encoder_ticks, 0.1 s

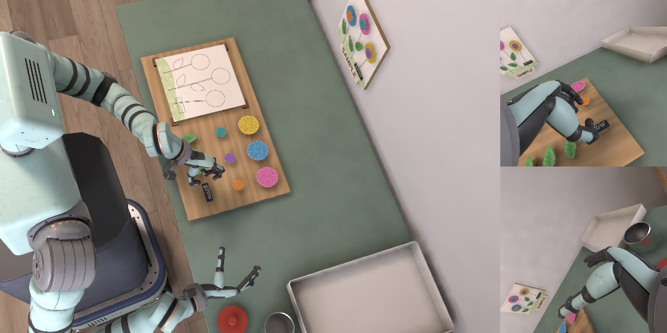R joints -27 25 16 137 56 -33 105, 370 -329 201, 73 68 5, 64 -67 -38, 81, tips 13 -10 103, 18 89 104, 3 90 105. L joints 36 10 -51 115 39 -103 106, 385 -89 110, -3 -42 -91, -100 7 0, 19, tips 14 -17 90, 14 -61 91, 5 -37 62. Torso joints 278. Base. Camera 181 -541 1465, 22 31 -92, 92 -39 9
1739,2332,2234,3605,2689,1667,3240,81,13,-10,103,18,89,104,3,90,105,2452,2163,1465,3356,2493,870,3252,19,14,-17,90,14,-61,91,5,-37,62,278,0,0,2048

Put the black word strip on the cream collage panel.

1739,2332,2233,3605,2689,1667,3239,81,13,-10,103,18,89,104,3,90,105,2459,2177,1446,3345,2483,899,3261,19,13,-17,90,14,-62,91,5,-37,63,278,0,0,2048
